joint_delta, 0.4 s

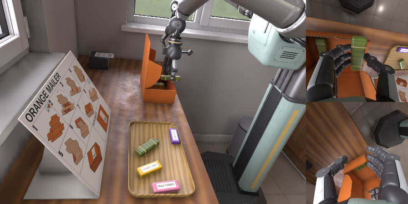R joints 112 45 -113 110 -78 11 -6, 502 -243 976, 1 -1 -100, -94 34 -1, 47, tips 0 -33 145, 23 32 147, 0 32 147, -23 32 146. L joints 111 4 -119 96 -70 20 103, 487 36 931, -4 16 -99, -25 95 17, 29, tips 0 26 145, 23 -21 147, 0 -21 146, -23 -21 147. Torso joints 733. Base. Camera 549 970 1336, 0 -85 -52, -99 -8 12

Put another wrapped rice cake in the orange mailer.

R500500500502501499502501t500500500i500500500m500500500r500501500 L415429435340535488401485t500488496i500508498m500506498r500508498 T501 B500500500
